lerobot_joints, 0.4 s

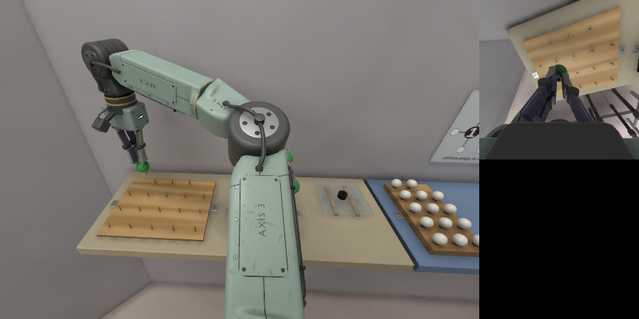R joints 4 113 -85 70 -70 102 -96, 713 327 160, 1 0 -100, -26 -97 0, 8. Torso joints 604. Camera 243 8 500, 81 8 -58, 9 -100 0
{"j1.pos": 4.2, "j2.pos": 113.2, "j3.pos": -84.7, "j4.pos": 70.4, "j5.pos": -69.9, "j6.pos": 102.0, "j7.pos": -95.6, "grip.pos": 7, "t1.pos": 604.4}

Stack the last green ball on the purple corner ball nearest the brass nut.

{"j1.pos": 17.7, "j2.pos": 116.0, "j3.pos": -78.7, "j4.pos": 75.9, "j5.pos": -66.8, "j6.pos": 106.1, "j7.pos": -100.9, "grip.pos": 5, "t1.pos": 604.4}
